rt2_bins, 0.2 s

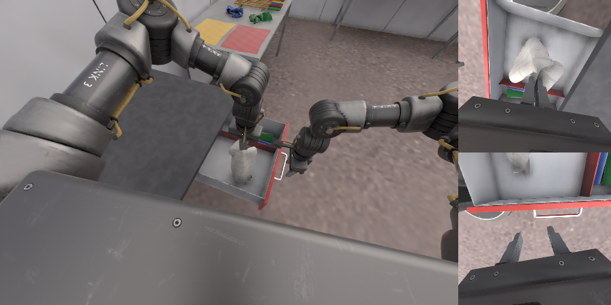R 427 -178 831, 0 0 -100, 100 0 0, 51. L 458 27 900, 4 -1 -100, 17 99 -1, 4. Base. Head 12 60. Camera 115 14 1423, 49 10 -87, 21 -98 0

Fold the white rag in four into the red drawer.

0 128 128 128 128 128 128 138 128 128 153 129 134 128 255 128 128 128 128 128
